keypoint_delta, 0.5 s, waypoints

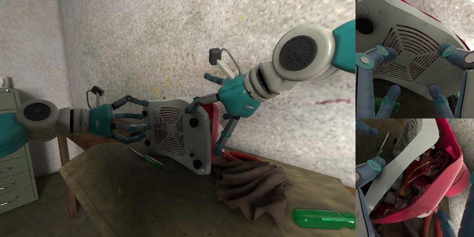R 74 73 399, -47 50 73, 88 21 43, 94, tips 0 -54 123, 95 0 110, 0 54 123, -92 0 112. L -92 103 446, 89 10 45, 14 -99 -5, 71, tips 0 46 124, 38 0 124, 0 -38 123, -37 0 123. Head 44 12. Camera 234, 0 21 98, 100 0 0

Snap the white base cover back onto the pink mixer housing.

R500500500504501502496499498t500501501i501500499m500500500r496500497 L489502503481518522494452524t500478500i486500500m500514500r514500500 E500500
